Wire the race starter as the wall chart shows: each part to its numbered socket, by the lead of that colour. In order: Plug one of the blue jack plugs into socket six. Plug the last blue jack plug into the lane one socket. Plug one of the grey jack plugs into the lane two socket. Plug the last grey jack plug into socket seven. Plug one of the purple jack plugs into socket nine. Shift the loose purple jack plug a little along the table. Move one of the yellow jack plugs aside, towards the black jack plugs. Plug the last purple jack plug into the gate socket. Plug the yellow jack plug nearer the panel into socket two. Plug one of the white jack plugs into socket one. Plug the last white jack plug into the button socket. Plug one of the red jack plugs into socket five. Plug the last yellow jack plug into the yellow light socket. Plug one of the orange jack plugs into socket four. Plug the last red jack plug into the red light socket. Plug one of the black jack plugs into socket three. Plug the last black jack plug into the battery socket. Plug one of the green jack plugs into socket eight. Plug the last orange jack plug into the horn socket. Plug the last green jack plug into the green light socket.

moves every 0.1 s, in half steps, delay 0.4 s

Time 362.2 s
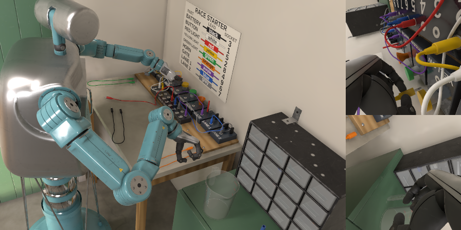C535 R536714480516591461592500538012t518528607i517566608m506544575e488690422 L532722650576552540452502588001t518466606i520444608m507455562e422675629

hold
hold
hold
L499504498501500497500
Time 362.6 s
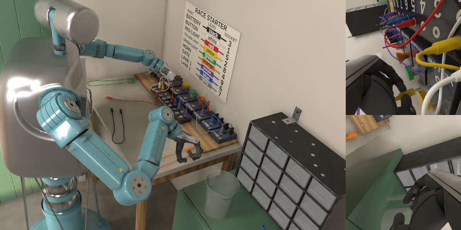C535 R536714480516591461592500538012t518528607i517566608m506544575e488690422 L532722650575552540452502588001t518466606i519444608m507455562e422675629

L496506498503500493500t500496498i501505497
L495512496502500489500
L493516497504500488500t500495498i501506497
L494520499502500489500e491538482
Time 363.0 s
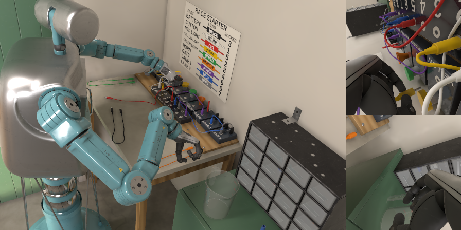C535 R536714480516591461592500538012t518528607i517566608m506544575e488690422 L532722649575552540452502588001t518466606i519444608m507455562e422675629

L496520501502500492500e496536479
L496520501e499526484
L497516499e502516489
L499512498e502512492
